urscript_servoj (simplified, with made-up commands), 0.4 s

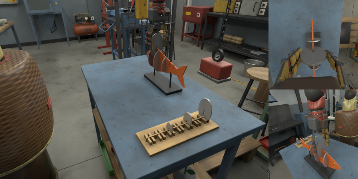R joints -18 48 15 60 0 56 -79, 751 238 210, -1 -1 -100, 99 12 -1, 80. Torso joints 386. Base. Camera 375 -613 459, 23 84 -50, 96 -29 -3
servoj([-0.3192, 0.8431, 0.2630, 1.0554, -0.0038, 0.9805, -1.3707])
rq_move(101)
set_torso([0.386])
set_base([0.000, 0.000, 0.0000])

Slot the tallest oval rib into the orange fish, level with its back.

servoj([-0.3188, 0.8923, 0.2804, 1.0358, -0.0032, 0.9327, -1.3713])
rq_move(127)
